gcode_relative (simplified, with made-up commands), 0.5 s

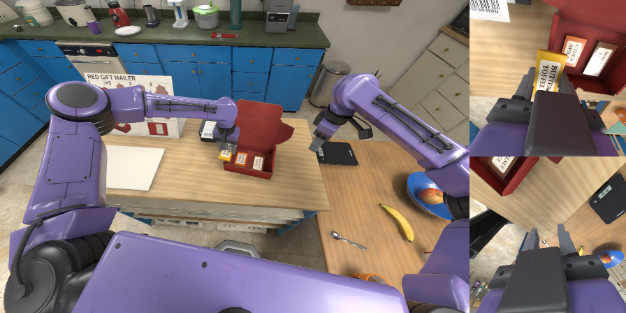R 517 -217 215, 0 0 -100, 83 -56 1, 40. L 513 115 112, -1 1 -100, -6 -100 -1, 49. Base. Head 10 56. Camera 121 12 654, 55 10 -83, 17 -98 0

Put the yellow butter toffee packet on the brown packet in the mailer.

T2 G91 G1 X15.2 Y-117.5 Z-6.0 A0.0 B0.0 C0.0 S42.9
